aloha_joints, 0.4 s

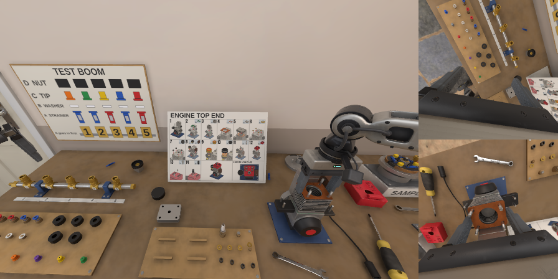R joints 116 76 -122 115 -88 81 -133, 374 -354 175, 0 0 -100, 17 99 0, 75. L joints 135 75 -118 116 -88 91 -99, 410 361 312, 28 11 -96, 66 -75 10, 110. Torso joints 444. Base. Camera 128 -14 537, 82 -13 -55, -16 -99 0
[2.358, 1.309, -2.059, 2.027, -1.540, 1.589, -1.733, 1.00, 2.017, 1.326, -2.127, 2.000, -1.528, 1.421, -2.327, 0.68, 0.444, 0.000, 0.000, 0.000]

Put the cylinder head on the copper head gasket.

[2.358, 1.309, -2.059, 2.028, -1.541, 1.589, -1.732, 1.00, 2.021, 1.327, -2.123, 2.000, -1.524, 1.428, -2.328, 0.82, 0.444, 0.000, 0.000, 0.000]
